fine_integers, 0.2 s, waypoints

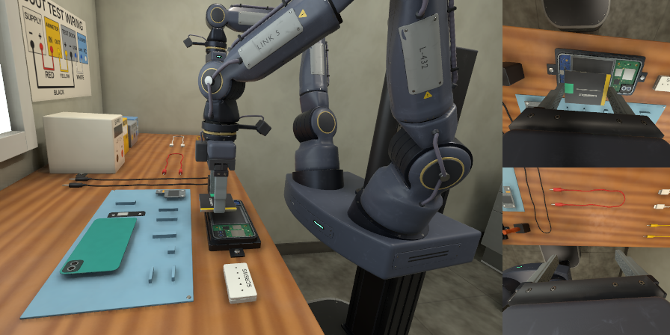R 362 -361 1070, 0 0 -100, 0 -100 0, 110. L 434 64 872, 0 0 -100, 11 99 0, 82. Camera 550 571 1085, -33 -90 -27, -94 32 7
36157,-36081,106967,-31411,0,38,11000,43433,6355,87185,1662,31322,0,8218

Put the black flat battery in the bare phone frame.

36169,-36086,106962,-31423,-1,18,11000,41588,7398,86429,1661,31376,33,7735
